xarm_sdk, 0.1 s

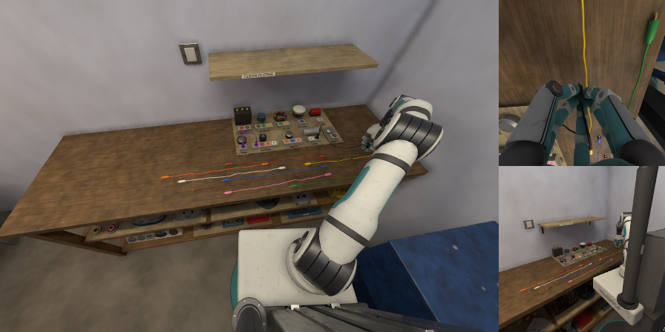R 583 -451 65, -2 2 -100, -63 78 3, 12, tips 0 -20 148, 13 -2 149, 6 9 150, -7 9 151, -10 -4 148. Base. Camera 15 182 724, 58 -2 -81, -3 -100 0
arm.set_servo_cartesian([582.6, -451.0, 65.4, 178.5, 0.0, -141.3])
arm.set_gripper_position(67)
arm.move_thumb(0.0, -19.8, 147.6)
arm.move_index(12.8, -2.0, 148.6)
arm.move_middle(6.3, 9.4, 150.3)
arm.move_ring(-6.9, 9.2, 151.3)
arm.move_little(-9.8, -3.6, 148.2)
base.move(0.0, 0.0, 0.0)

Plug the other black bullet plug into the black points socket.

arm.set_servo_cartesian([582.6, -450.8, 79.1, 178.5, 0.0, -141.3])
arm.set_gripper_position(1)
arm.move_thumb(0.0, -17.6, 146.7)
arm.move_index(7.7, -2.3, 146.3)
arm.move_middle(1.0, 1.4, 147.7)
arm.move_ring(0.1, 0.2, 147.3)
arm.move_little(-7.6, -1.9, 147.0)
base.move(0.2, 0.0, 0.0)
